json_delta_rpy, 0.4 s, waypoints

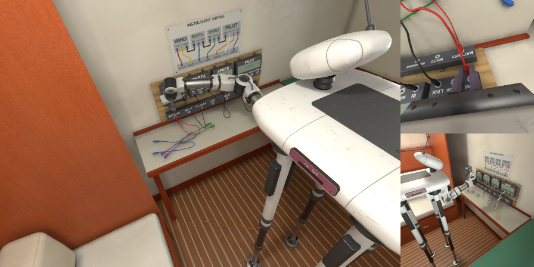R 840 324 992, 49 0 -87, -1 100 -1, 12. Base. Camera -188 524 1705, 69 -24 -68, -42 -90 -11

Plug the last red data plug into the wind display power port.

{"arm": {"position": {"x": 3.5, "y": -1.2, "z": 0.4}, "rotation": {"roll": -0.1, "pitch": -0.4, "yaw": 0.0}, "grip": 0.00}}
